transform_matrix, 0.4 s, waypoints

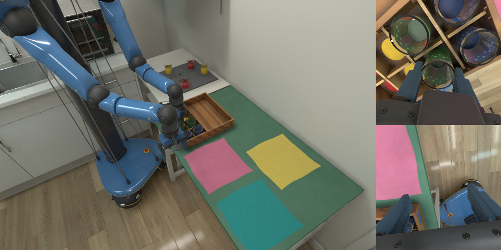R 636 -151 162, 0 0 -100, -50 -87 0, 94. L 521 72 83, 0 0 -100, 24 -97 0, 53. Base. Camera 1019 -601 920, -39 58 -71, 87 49 -7
right matrix: 0.867 -0.499 -0.002 0.636 -0.499 -0.867 -0.001 -0.151 -0.001 0.002 -1.000 0.162; gripper: 0.094
left matrix: 0.971 0.239 0.002 0.521 0.239 -0.971 0.002 0.072 0.002 -0.002 -1.000 0.083; gripper: 0.053
base: 0.000 0.000 0.000

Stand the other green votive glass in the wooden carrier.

right matrix: 0.861 -0.508 -0.001 0.636 -0.508 -0.861 -0.001 -0.151 -0.001 0.001 -1.000 0.162
left matrix: 0.969 0.246 0.000 0.522 0.246 -0.969 0.002 0.072 0.001 -0.002 -1.000 0.075; gripper: 0.048
